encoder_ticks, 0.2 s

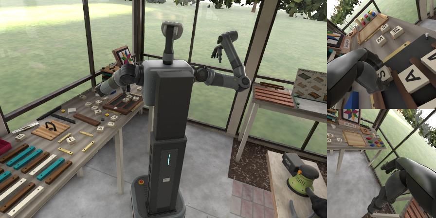R joints -26 73 70 125 93 -98 15, 362 -487 1296, 0 0 -100, 100 0 0, 96, tips 17 -13 122, 29 106 123, 6 107 125, -18 107 121. L joints 33 41 -39 82 56 -50 -6, 657 197 880, -1 -1 -100, -81 59 0, 35, tips 17 -20 123, 26 -72 125, 6 -71 125, -14 -42 57. Torso joints 745. Base. Camera -1075 324 1744, 83 -24 -51, -23 -97 8
1747,2876,2843,3475,3106,933,2221,96,17,-13,122,29,106,123,6,107,125,-18,107,121,2426,2511,1603,2980,2686,1476,1983,35,17,-20,123,26,-72,125,6,-71,125,-14,-42,57,745,0,0,2048

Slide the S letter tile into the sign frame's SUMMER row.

1746,2875,2843,3475,3105,933,2221,96,17,-13,122,29,106,124,6,107,125,-18,107,121,2378,2557,1615,3049,2688,1479,1995,22,17,-19,123,26,-73,125,6,-72,125,-14,-41,57,745,0,0,2048
